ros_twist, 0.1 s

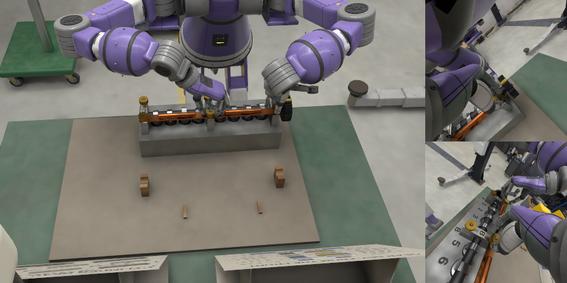R 422 -65 155, 0 -1 -100, 1 100 -1, 18, tips 12 31 124, 26 63 125, 6 64 125, -10 41 61. L 420 125 158, 0 1 -100, 98 -17 0, 16, tips 16 -28 124, 24 -58 125, 7 -61 125, -11 -43 56. Base. Camera 1261 -134 1001, -65 6 -76, 8 100 1

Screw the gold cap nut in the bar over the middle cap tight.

right_twist: {linear: {x: -0.004, y: 0.002, z: 0.006}, angular: {x: 0.03, y: 0.00, z: -1.01}}
right_gripper: {position: 0.003}
right_thumb: {thumb_x: 0.000, thumb_y: 0.000, thumb_z: 0.000}
right_index: {index_x: 0.000, index_y: 0.000, index_z: 0.000}
right_middle: {middle_x: 0.000, middle_y: 0.000, middle_z: 0.000}
right_ring: {ring_x: 0.000, ring_y: 0.005, ring_z: -0.013}
left_twist: {linear: {x: 0.000, y: 0.000, z: 0.000}, angular: {x: 0.00, y: 0.00, z: 0.00}}
left_gripper: {position: 0.000}
left_thumb: {thumb_x: 0.000, thumb_y: 0.000, thumb_z: 0.000}
left_index: {index_x: 0.000, index_y: 0.000, index_z: 0.000}
left_middle: {middle_x: 0.000, middle_y: 0.000, middle_z: 0.000}
left_ring: {ring_x: 0.000, ring_y: 0.000, ring_z: 0.000}
cmd_vel: {linear: {x: 0.000, y: 0.000}, angular: {z: 0.00}}
